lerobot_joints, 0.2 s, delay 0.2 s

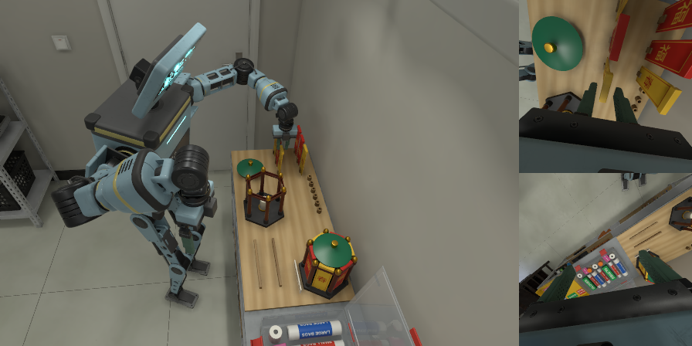R joints 165 52 -132 75 -58 115 -165, 378 -453 592, 0 0 -100, 0 100 0, 110. L joints 104 57 -108 96 93 -78 -31, 460 351 198, -2 0 -100, 93 35 -2, 30. Torso joints 517. Base. Camera 605 -877 1273, -14 68 -72, 97 24 4
{"right_j1.pos": 164.6, "right_j2.pos": 51.7, "right_j3.pos": -131.8, "right_j4.pos": 74.7, "right_j5.pos": -58.3, "right_j6.pos": 115.1, "right_j7.pos": -164.7, "right_grip.pos": 100, "left_j1.pos": 104.0, "left_j2.pos": 56.6, "left_j3.pos": -108.0, "left_j4.pos": 95.7, "left_j5.pos": 93.3, "left_j6.pos": -78.1, "left_j7.pos": -31.2, "left_grip.pos": 27, "t1.pos": 517.1, "forward.pos": 0.0, "left.pos": 0.0, "turn_left.pos": 0.0}

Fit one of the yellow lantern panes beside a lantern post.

{"right_j1.pos": 164.6, "right_j2.pos": 51.7, "right_j3.pos": -131.8, "right_j4.pos": 74.6, "right_j5.pos": -58.3, "right_j6.pos": 115.1, "right_j7.pos": -164.7, "right_grip.pos": 100, "left_j1.pos": 102.3, "left_j2.pos": 56.2, "left_j3.pos": -108.2, "left_j4.pos": 95.1, "left_j5.pos": 92.3, "left_j6.pos": -76.6, "left_j7.pos": -31.1, "left_grip.pos": 27, "t1.pos": 517.1, "forward.pos": 0.1, "left.pos": -0.1, "turn_left.pos": 0.0}
